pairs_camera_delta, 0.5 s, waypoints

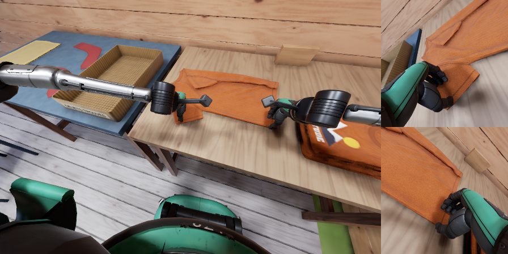R 307 -22 481, 5 53 85, 31 -81 49, 34, tips 15 22 124, 21 71 125, 4 71 125, -12 72 122, -27 74 109. L -34 -52 515, 5 53 85, -5 85 -52, 37, tips 14 -21 124, 21 -73 125, 4 -73 125, -13 -73 122, -28 -75 110. Base. Head 11 46. Camera 1218, -4 -54 -84

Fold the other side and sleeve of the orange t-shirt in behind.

R: position x=+1 y=-1 z=+4 rotation rx=-0.4 ry=-0.1 rz=+0.0 grip=-34 thumb thumb_x=+3 thumb_y=+34 thumb_z=-11 index index_x=-1 index_y=-20 index_z=-5 middle middle_x=+0 middle_y=-11 middle_z=-3 ring ring_x=+0 ring_y=-9 ring_z=+0 little little_x=+0 little_y=-9 little_z=+0 | L: position x=+0 y=+0 z=+4 rotation rx=+0.1 ry=-0.1 rz=+0.0 grip=-37 thumb thumb_x=+4 thumb_y=-34 thumb_z=-11 index index_x=-1 index_y=+21 index_z=-5 middle middle_x=+0 middle_y=+12 middle_z=-3 ring ring_x=+0 ring_y=+9 ring_z=+0 little little_x=+0 little_y=+9 little_z=+0 | base forward=+0 left=+0 turn_left=+0.0
